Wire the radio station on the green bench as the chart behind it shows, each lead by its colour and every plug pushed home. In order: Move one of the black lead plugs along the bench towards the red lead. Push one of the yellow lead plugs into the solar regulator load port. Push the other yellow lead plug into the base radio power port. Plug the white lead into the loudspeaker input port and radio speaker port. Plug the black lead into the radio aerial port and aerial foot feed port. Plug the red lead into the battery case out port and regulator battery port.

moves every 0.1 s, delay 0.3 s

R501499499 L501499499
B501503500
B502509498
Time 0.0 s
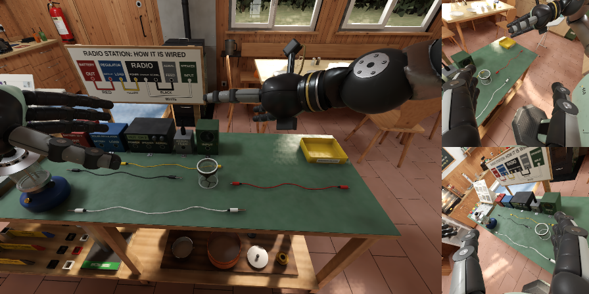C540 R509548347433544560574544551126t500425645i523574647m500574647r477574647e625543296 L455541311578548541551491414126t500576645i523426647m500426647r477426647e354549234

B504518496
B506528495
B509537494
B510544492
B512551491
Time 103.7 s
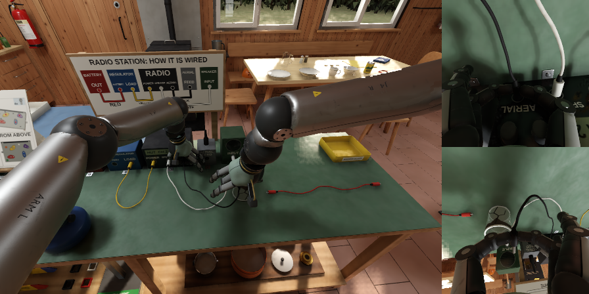C540 R512617346486594532402491482007t500485629i523578645m500510631r477577645e590521314 L459643399502599514401501511010t500516629i523422645m500489631r477423645e440552317

R498500501 L499498497t500506500i500490495m500492500r500490495
R498500501500500501500 L500492493t500508500i500484491m500490500r500486493
R496501503499500502500 L500484489t500505500i500484491m500493500r500486492
R489504512498500503500 L498473487t500501500i500487491m500497500r500487492
R482508523497500505500 L496467487500499500500i500490492r500489492
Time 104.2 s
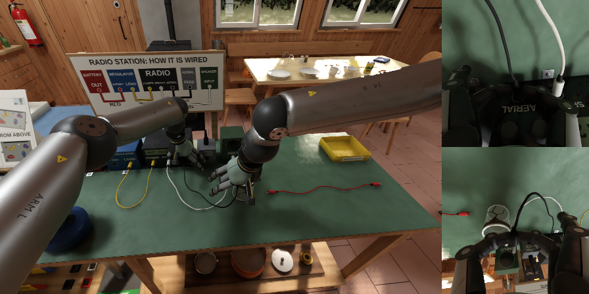C540 R511617348485594532402491482007t500485629i523578645m500510631r477577645e589521315 L459643398502599514401501511018t500520628i523417643m500484630r477417643e439552317

R474511532495500506500 L492472482501493500500t500498501i500493494r500491493
R470513538495500507500t500510494m500487493r500501500e478518514 L489481477502487501500
R468514539495500507500 L486485473503484501500m500501500r500496497
R470514539495500508500t500511493m500485492 L485486470504483501500r500498498
R474515535496500508500t500513492m500482490 L485486469504483501500i500499499e472488489
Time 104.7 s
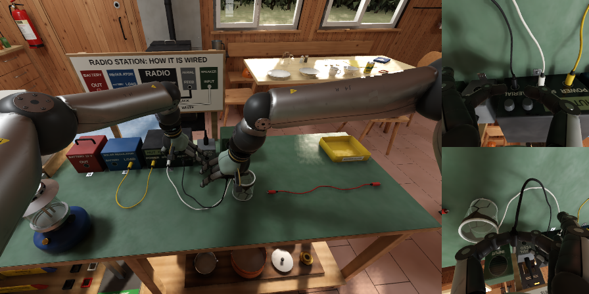C540 R501622360478594525403482483007t500485629i523578645m500510631r477577645e585527319 L457629391501599516400500504025t500522629i523399631m500479630r477400632e427541315

R480516530497499507500t500514490m500480487 L486487469503483502500e480483488
R487518531498503504500t500515491m500477483 L492486463501486501500i500495496r500498498e483480487
R492521533t500516490m500475481r500493504 L497486458502490500500i500487489e482477485
R501499499500500500500r500493505 L501499499500500500500i500485488r500497497e503502502
R503494496499502499500r500492507 L504502505499507499500i500483486e504508504
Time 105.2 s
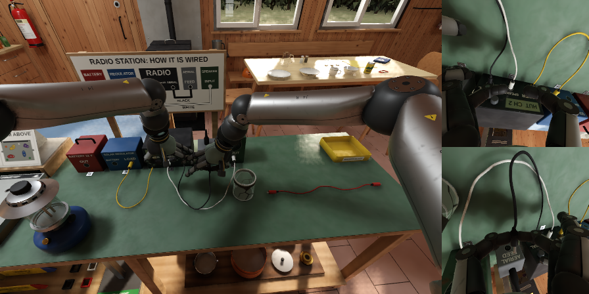C540 R487630374462592515409466476007t500485629i523578645m500509631r477594635e575538325 L446622378489597521407497464024t500522629i523410639m500480630r477400631e411533308

Rr500493504 L500496500i500489490
R497503500495506496500r500494504 Li500498498
Rr500494504 Li500501501
Li500504504
R503498500499502499500r500495503 Li500502502
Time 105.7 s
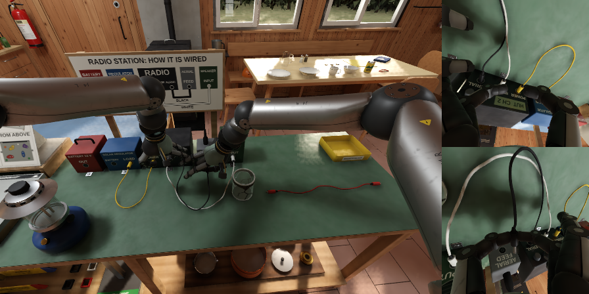C540 R485632375458590515412464470006t500485629i523578645m500509631r477593636e575541325 L444621376486597520411496454024t500522629i523395626m500480630r477400631e409530307

L501500499i500502502
R502499497 L494499500
R501499495r500496503 L486498502i500502502
R500500494 L480496501i500501501
R500502495t500513492i500499501m500479485r500496503 L476494498
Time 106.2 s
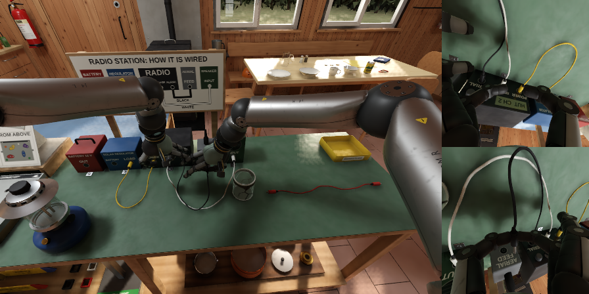C540 R485632375461591514410465473006t500485629i523578645m500509631r477588639e573540325 L444621376487597520410497456024t500522629i523397628m500480630r477400631e409530307

R501504497t500509494i500497502m500484490r500493503 L471490493i500499499
R501505499t500507496i500497501m500487493r500493503 L468486487501499501500
R500506503500501500500i500499500r500494503 L472484480503495501500e477488482
R500507508500503500500i500501499 L480485475504491501500e482482481
R500509513499505499500 L487485471505488502500e485484482
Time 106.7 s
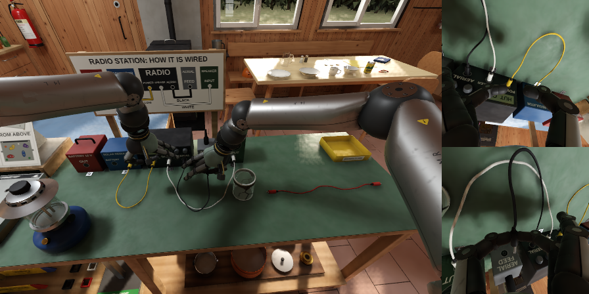C540 R486633373461591514410465474007t500485629i523576646m500509631r477581643e574541325 L431618375487597521410497456024t500522629i523398629m500480630r477400631e401529303

R501512516499505499500 L490485469505487502500e488484482
R500513516499505499500 L493489475504490501500e494484486
R500513517499506498500 L496492482503493501500e497489491
R500511514499505498500 L498495490
R500508511499503499500i500501500r500501499
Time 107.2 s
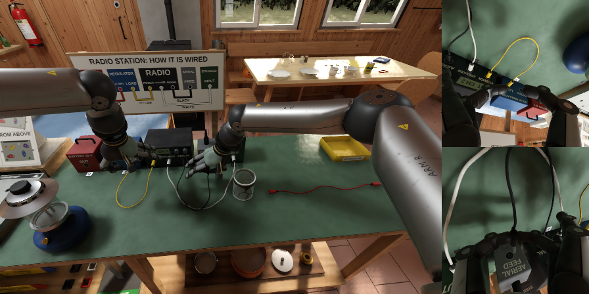C540 R486639380463592515408466480007t500484629i523576645m500509631r477577646e570544327 L421610361480595526420500440024t500522629i523397629m500480630r477400631e390521291

R500504506500502500500
hold
hold
hold
L501499499
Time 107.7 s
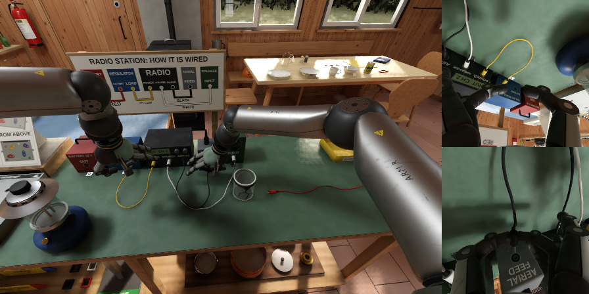C540 R485644386466593516406468487007t500484629i523578645m500509631r477577645e563549328 L420609358478594527423500437024t500522629i523397629m500480630r477400631e389518288

R501499499
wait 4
R502499499 L502499499
hold
hold
hold
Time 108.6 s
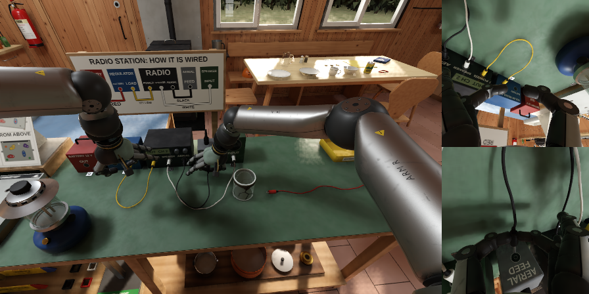C540 R485644386466593516406468487007t500484629i523578645m500509631r477577645e563549328 L420609358478594527422500437024t500522629i523397629m500480630r477400631e389518288

R500499503
R499498506500499500500
R499498507500498500500
R499498507
R500499506
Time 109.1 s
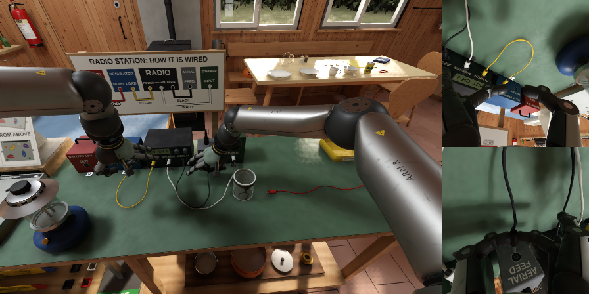C540 R485644387466593516406468487007t500484629i523578645m500509631r477577645e563549328 L421609358478594527423500437024t500522629i523397629m500480630r477400631e389518288

R500499504
R500499503
R500499504
R501499505
R501499505
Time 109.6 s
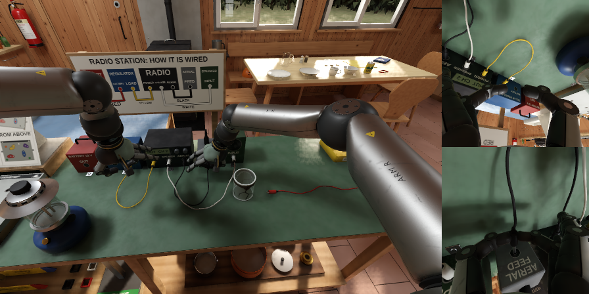C540 R485644391466593515406468486007t500484629i523578645m500509631r477577645e559550328 L421609358478594527422500437024t500522629i523397629m500480630r477400631e389518288

R501499506
R500499506
R500499506501500500500t500509495m500486491
R501499508501499500500t500511494m500484489
R500499508501496500500t500512493m500481487
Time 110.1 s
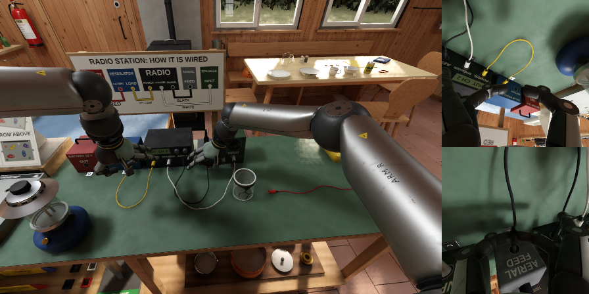C540 R485644394466593515406468486007t500484629i523578645m500509631r477577645e556551328 L421609358478594527422500437024t500522629i523397629m500480630r477400631e389518288

R499498507502492500500t500514491m500479485
R499497508503490501500t500515490m500477483
R499496510503491501500t500517489m500476482
R498496513502494501500
R498496512
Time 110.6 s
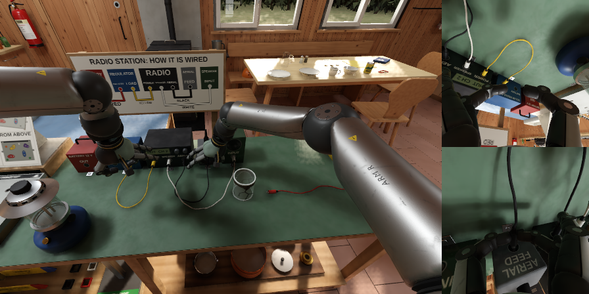C540 R484644397465593514407468479007t500484629i523578645m500509630r477577645e552552328 L421609358478594527423500437024t500522629i523397629m500480630r477400631e389518289

R498495509
hold
R499495507
hold
hold
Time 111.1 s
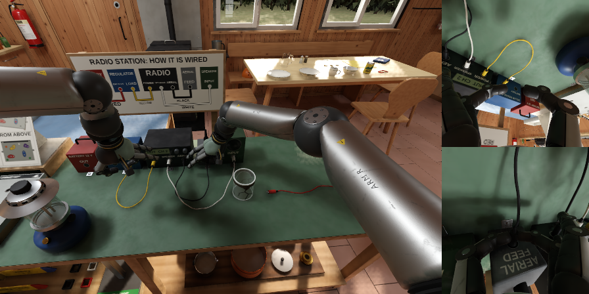C540 R483644400463592512410468471007t500484629i523578645m500509630r477577645e548553328 L421609358478594527423500437024t500522629i523397629m500480630r477400631e389518289

R500497501
R500498497
R500498496501499500500
hold
hold
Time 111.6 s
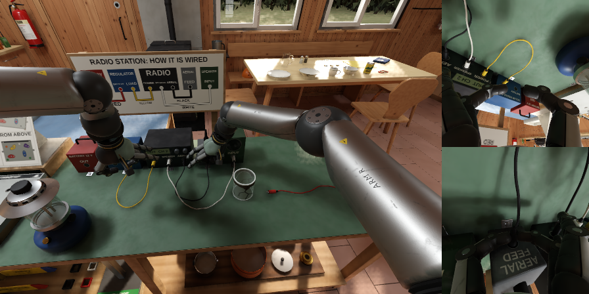C540 R484644400463592513410468471007t500484629i523578645m500509630r477577645e549553328 L421609358478594527422500437024t500522629i523397629m500480630r477400631e389518289

Rt500513492m500481487
Rt500505497m500493496
Rt500499500m500499500
Rm500501500
Rt500499500
Rm500501499
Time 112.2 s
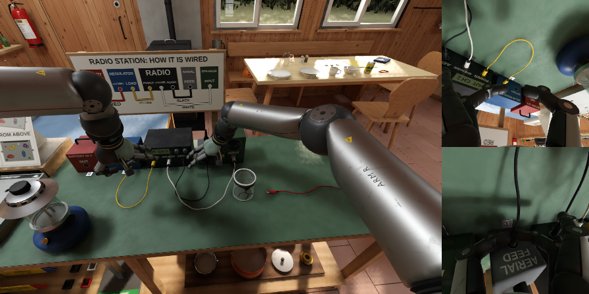C540 R484644399463592513410468471007t500484630i523578645m500509630r477577645e551552328 L421609358478594527422500437024t500522629i523397629m500480630r477400631e389518288

Rt500498499i500503499m500504499r500503499
Rt500494499i500510495m500509500r500510495
Rt500492499i500515491m500510500r500514493
Rt500494499i500514492m500507500r500514492
Rt500499500i500513491m500503500r500513492
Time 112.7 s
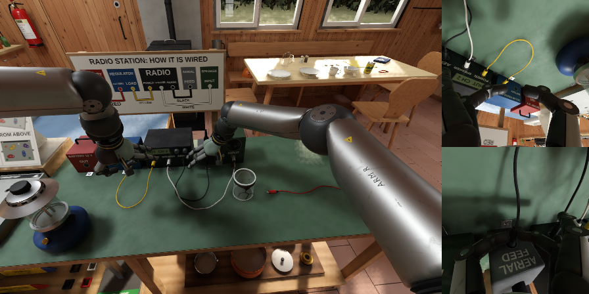C540 R484644399463592513410468470012t500482630i523578645m500511630r477578645e551552328 L421609358478594527422500437024t500522629i523397629m500480630r477400631e389518288

Rt500502500i500511492r500512491
Ri500506495
Rt500502500i500504497
Ri500504496r500503497
Rr500504497
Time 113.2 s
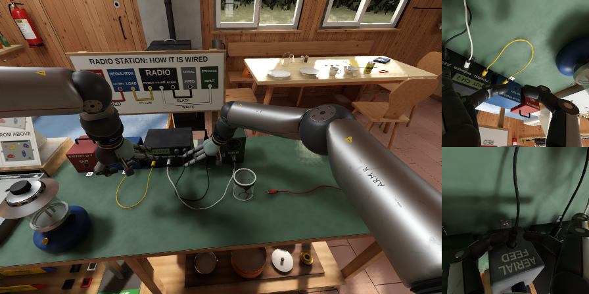C540 R483644399463592513410468470026t500476629i523597634m500520630r477598633e551552328 L421609358478594527422500437024t500522629i523397629m500480630r477400631e389518288

R501497498
R502491494
R503482489r500501499
R505472488500501500500
R509467488500502499500e515474497
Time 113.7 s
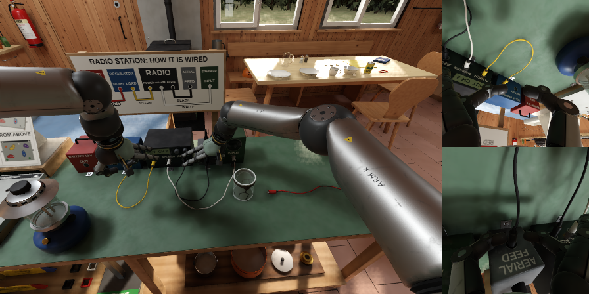C540 R484643399463592513410468470025t500478629i523602629m500520630r477602630e551552328 L421609358478594527422500437024t500522629i523397629m500480630r477400631e389518288

R518472484500508497500e521474496
R527480479500514495500
R532484477500517494500
R534486476501518494500
R535486475501518494500
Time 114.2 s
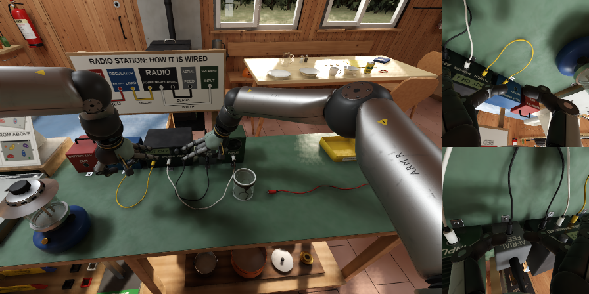C540 R488630393466593516408470475025t500478629i523603629m500520630r477603629e562540327 L421608358478594527422500437024t500522629i523397629m500480630r477400631e389518288

R535487475500517494500
R534486475500517494500
R533487476500517493500e512485492
R534487476500517493500e510485492
R534487475500517493500e510487492
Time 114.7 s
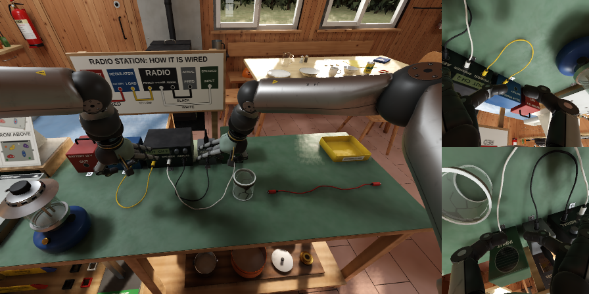C540 R507623380483595526402481507025t500478629i523603629m500520630r477603629e578532322 L421609358478594527422500437024t500522629i523397629m500480630r477400631e389518288

R533487476500517494500e506481490
R534487476500518494500e503475488
R534487476500517493500e499472487
R533487477500516493500e497472486
R526489481500514495500e496477488
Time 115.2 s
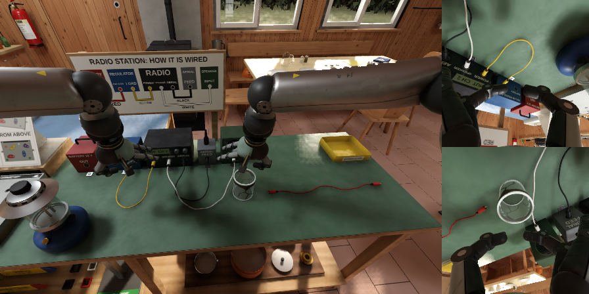C540 R526616367504596529408492539025t500478629i523603629m500520630r477603629e586523317 L421609358478594527423500437024t500522629i523397629m500480630r477400631e389518288

R519492486500510496500e497487493
R511496492500505498500e499495497
hold
hold
hold
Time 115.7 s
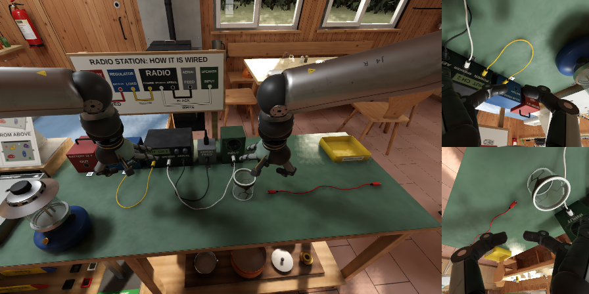C540 R542610357521594527422500562025t500478629i523603629m500520630r477603629e586510310 L421609358478594527423500437024t500522629i523397629m500480630r477400631e389518289

hold
hold
hold
R499500499
hold
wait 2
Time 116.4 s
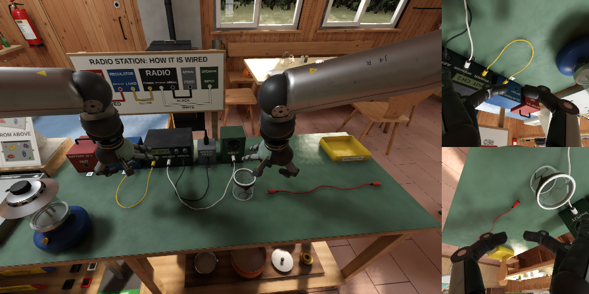C540 R542610356522594526422500563025t500478629i523603629m500520630r477603629e586509309 L421609358478594527422500437024t500522629i523397629m500480630r477400631e389518289

B500498500
B500491500
B500480500
B500470500
B500460500
B500451500
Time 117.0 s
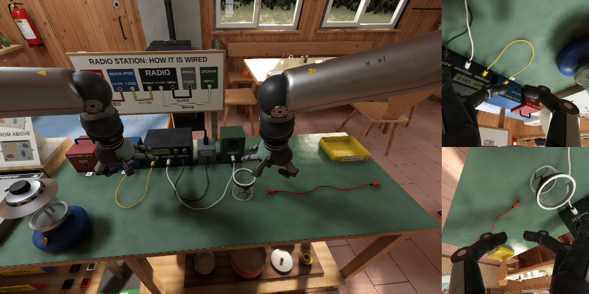C540 R542610356522594526422500563025t500478629i523603629m500520630r477603629e587510310 L421609358479594527422500437024t500522629i523397629m500480630r477400631e390518289

B500445500
B499440499
B499437499
B500434500
B500433500
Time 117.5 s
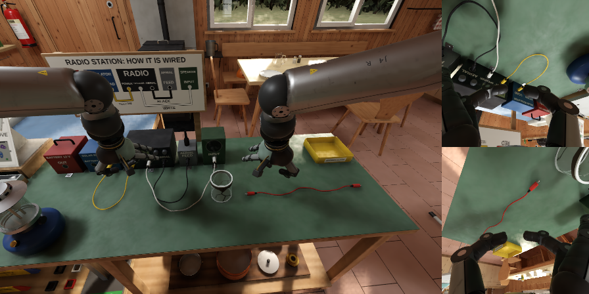C540 R543610356522594526422500563025t500478629i523603629m500520630r477603629e587510309 L421609358478594527422500437024t500522629i523397629m500480630r477400631e389518289

B499436500
B499437500
B500441500
B500448499
B500455499
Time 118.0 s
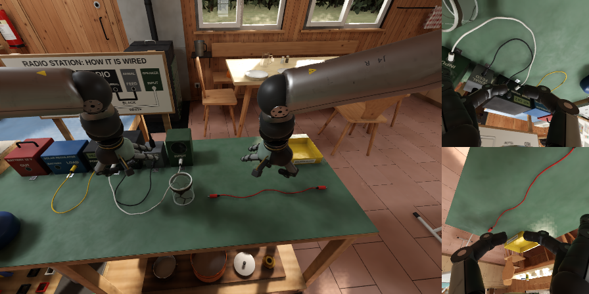C540 R542610356522594526422500563025t500478629i523603629m500520630r477603629e586510309 L420609358478594527422500437024t500522629i523397629m500480630r477400631e388518288

B500463500
B500472500
B500483500
hold
hold
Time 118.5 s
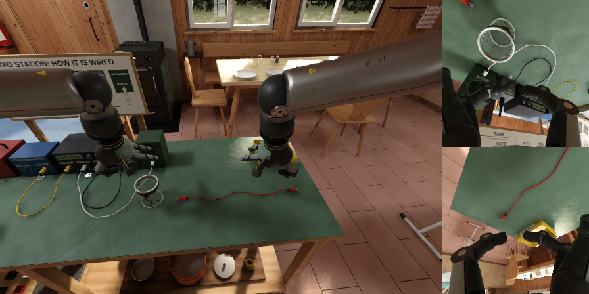C540 R542610356521594526422500563025t500478629i523603629m500520630r477603629e585510309 L420609358478594527423500437024t500522629i523397629m500480630r477400631e388518288

hold
hold
hold
hold
R505506501500503501500 L508504499500496500500
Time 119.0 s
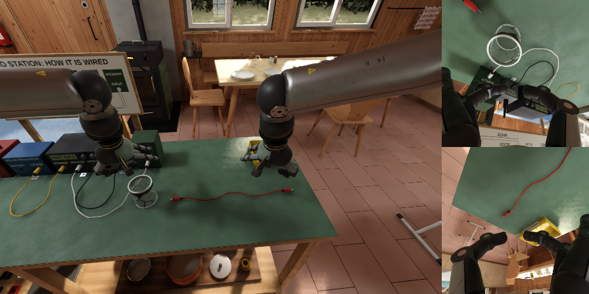C540 R542610356522594526422500563025t500478629i523603629m500520630r477603629e586510309 L421609358478594527423500437024t500522629i523397629m500480630r477400631e389518289

R508514504500507501500 L515510500500491499500
R513523508500511502500 L522515501500487498500
R517530511501514503500 L528518502501484498500e528504522
R520533511501516503500 L530519501501483498500e534501522
R521533511500516503500 L530519500500483498500e533505521
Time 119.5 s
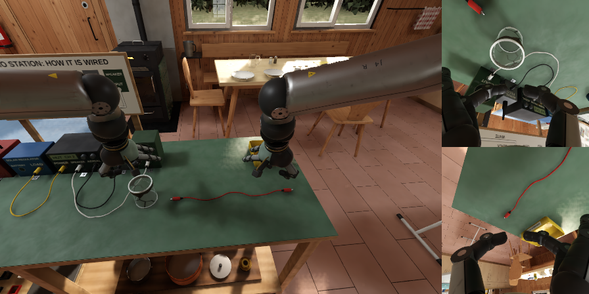C540 R544613358522594525426500567025t500478629i523603629m500520630r477603629e587512311 L424611358477594525427501432024t500522629i523397629m500480630r477400631e392519292

R520532511500516503500 L530519500500483497500e530512521
R519532511501516503500 L529519501501483497500
R518532511501516503500 L529519501501483497500
R517530510501515503500e507531507 L528519501501484497500
R514524508501512502500e507527505 L526519501500484498500e531511512
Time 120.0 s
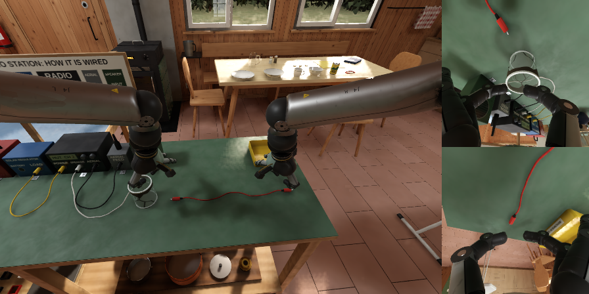C540 R554631364524595518449496586025t500478629i523603629m500520630r477603629e589524316 L439622359474595518452504412024t500522629i523397629m500480630r477400631e408522303

R510517505501508502500 L523519500500484498500e531511511
R505508502501504501500 L519523500501488498500e523517510
L514527499501493498500e516521509
L506526499
R498498499500500500500 L501520499
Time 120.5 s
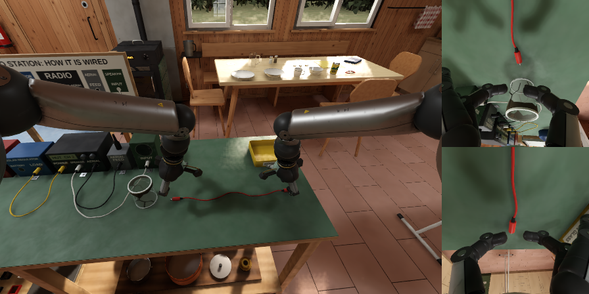C540 R562646369523596513472494596025t500478629i523603629m500520630r477603629e593537318 L454633360474596510483506402024t500522629i523397629m500480630r477400631e423529311

L500511499e500514503
hold
hold
hold
L499499499
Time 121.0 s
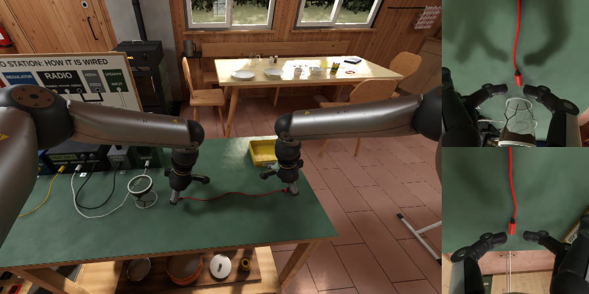C540 R562647369523596513473493596025t500478629i523603629m500520630r477603629e593537318 L459645360475596509489507401024t500522629i523397629m500480630r477400631e427538314

hold
R499499499 L497500499
hold
hold
L499499499
R499499499
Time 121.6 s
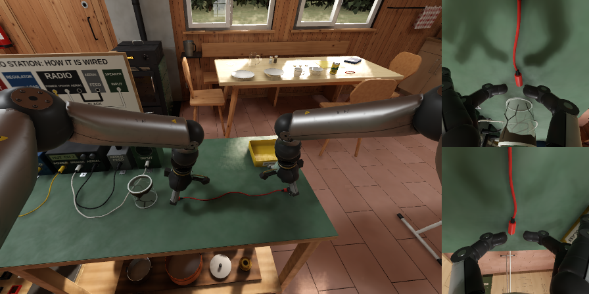C540 R562647369523596513473493596025t500478629i523603629m500520630r477603629e593537318 L458645360475596509489507401024t500522629i523397629m500480630r477400631e427539314

hold
R500503498 L499503499500499500500
R500508498500499500500e501511502 L500509498500498500500
R501511498e500514503 L500512497
R501512498500499500500e499513503 L500512498500499500500
R500511499e498512503 L499512498
R499509499e497510503 L499510498
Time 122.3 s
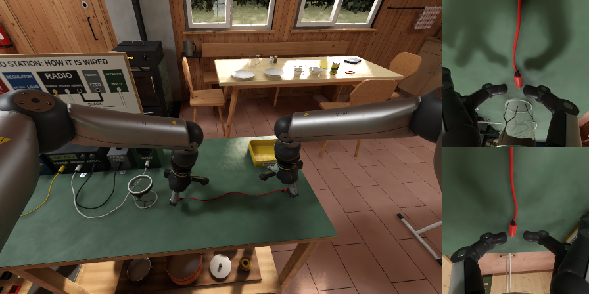C540 R562648369523596513472493596025t500478629i523603629m500520630r477603629e593539319 L458647360475596509490506401024t500522629i523397629m500480630r477400631e427540315

R499505499e498507502 L500506498
hold
Rt500500501 Lt500501500
L500501500
Lt500502501
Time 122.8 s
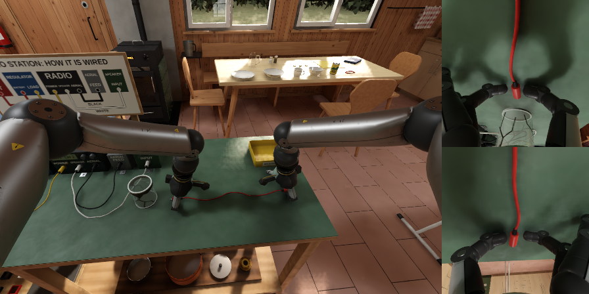C540 R563654369523596513471494596024t500478628i523603629m500520630r477603629e594544320 L458653360474596508491506401023t500521629i523397629m500480630r477400631e428544315

Rt500500502
Rm500499500 Lt500500501r500498498
Rt500503501m500496500 Lt500496501m500504500
Rt500504501m500495500
Rm500495500 Lt500496501m500504501
Rt500503500m500495500 Lt500497501m500505501
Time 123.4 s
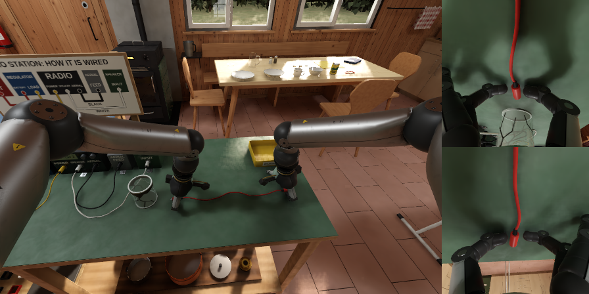C540 R563654369523596513471494596023t500479628i523603629m500520630r477603629e594544320 L458653360474596508491506401024t500521628i523397629m500480630r477400631e428544316

Rt500503501m500495500 Lt500497500m500505500
Rm500495500 Lt500497501m500505500
Rt500503501m500495500 Lm500506500
Rt500499500i500499501m500498499 Lt500501500i500500501m500502499
Rt500502498i500496503m500495496r500496504 Lt500499499i500503503m500505497r500499499
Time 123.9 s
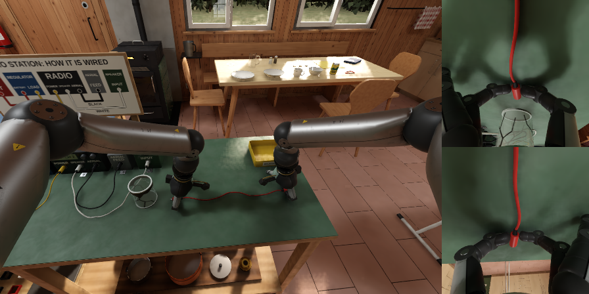C540 R563654369523596513471494596012t500483628i523603629m500513631r477603629e593544320 L458653360475596508491506401012t500517628i523397629m500487631r477400632e428544316

Rt500504497i500494505m500491494r500494505 Lt500496497i500506505m500508494r500502502
Ri500494505r500494505 Li500508507m500509494r500506504
Rt500506498i500494505m500491496r500494505 Lt500494498i500508506m500509495r500507505
Ri500494505r500494505 Li500508506r500506505
Ri500494505r500494505 Li500508506r500507504
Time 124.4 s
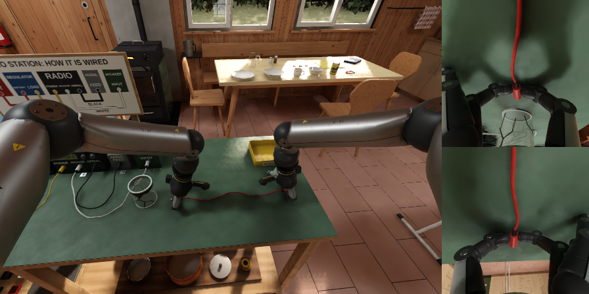C540 R563654369523596513471494596009t500484627i523599632m500510629r477599633e593544320 L458653360475596508491506401009t500516628i523401632m500489630r477402633e428544315

Rt500506498i500493505r500494504 Li500506505m500509496r500507504
Rr500496503 Lr500506504
Li500507505r500507504
Ri500493505r500497502 Lt500494497i500508506r500507504
Rr500499501 Lr500503502
